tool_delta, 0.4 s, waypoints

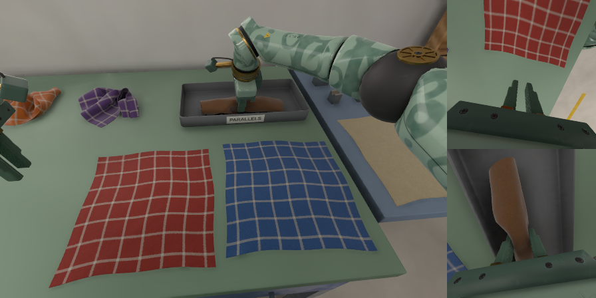R 52 382 531, -1 96 29, -8 -29 95, 30. L -343 281 210, 0 100 0, 9 0 -100, 16. Base. Head -5 48. Camera 1281, 0 74 67, 100 0 0

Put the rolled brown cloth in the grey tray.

R500496503506500500470 L500501500500500500500 B500500500
